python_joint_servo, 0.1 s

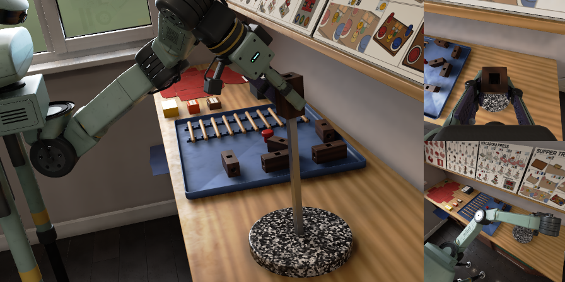R joints 16 121 75 68 108 115 97, 673 -422 307, 63 9 -77, 14 -99 0, 35. Torso joints 587. Base. Camera 384 -1121 564, 19 90 -39, 96 -26 -13
arm.servo_j([0.285, 2.117, 1.315, 1.187, 1.882, 2.009, 1.689])
arm.gripper.move(0.035)
torso.move(0.587)
base.move(0.000, 0.000, 0.000)

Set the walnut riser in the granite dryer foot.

arm.servo_j([0.329, 2.153, 1.405, 1.115, 1.841, 2.016, 1.631])
arm.gripper.move(0.022)
